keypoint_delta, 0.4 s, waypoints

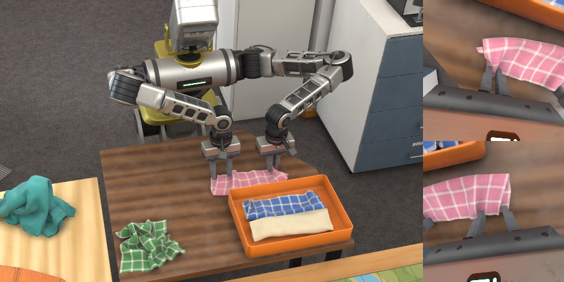R 59 1340 1327, 4 99 -10, -96 0 -29, 38. L 224 1349 1369, 0 100 0, -96 0 -27, 9. Base. Camera 2164, 1 67 74, 100 -2 0

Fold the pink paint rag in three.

R495507511506497479506497479 L500503500504500502495500499 B500500500
